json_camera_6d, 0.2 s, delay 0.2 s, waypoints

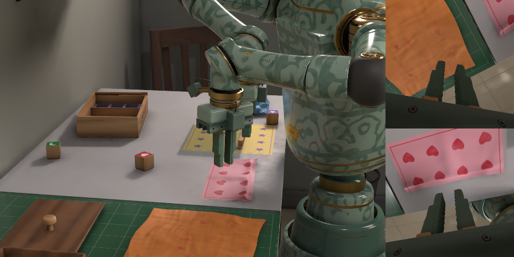R 131 4 1551, 0 94 34, 16 -33 93, 16. L 64 63 1330, -1 94 34, 83 -18 53, 16. Base. Camera 650, 0 -94 -33
{"right": {"position": [0.131, 0.004, 1.551], "rotation": [-0.988, -0.050, 0.147, 0.155, -0.332, 0.931], "gripper": 0.016}, "left": {"position": [0.064, 0.063, 1.330], "rotation": [-0.564, -0.286, 0.775, 0.826, -0.179, 0.534], "gripper": 0.016}, "base": [0.000, 0.000, 0.000]}

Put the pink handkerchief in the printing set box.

{"right": {"position": [0.101, 0.067, 1.583], "rotation": [-0.988, -0.051, 0.145, 0.154, -0.329, 0.932], "gripper": 0.056}, "left": {"position": [0.064, 0.063, 1.329], "rotation": [-0.559, -0.285, 0.779, 0.829, -0.166, 0.534], "gripper": 0.016}, "base": [0.000, 0.000, 0.000]}
